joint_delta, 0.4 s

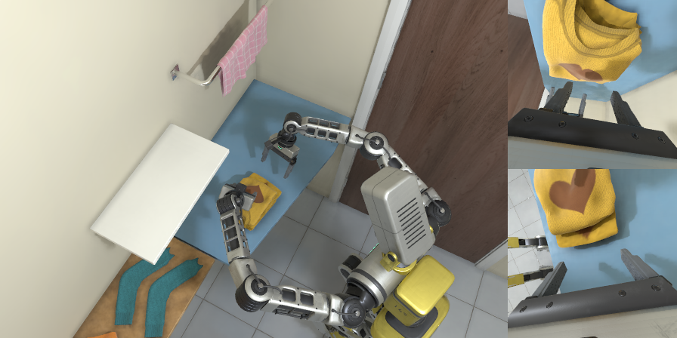R joints 105 9 -104 43 -51 82 -63, 582 -26 84, -3 40 -91, 100 8 0, 100. L joints 121 41 -121 80 -40 50 -48, 575 142 122, 31 -60 -74, 92 37 8, 70. Torso joints 228. Base. Camera 14 638 1554, 36 -35 -86, -70 -72 0

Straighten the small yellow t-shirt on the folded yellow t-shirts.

R500499500500500500500500 L522487481529500501579500
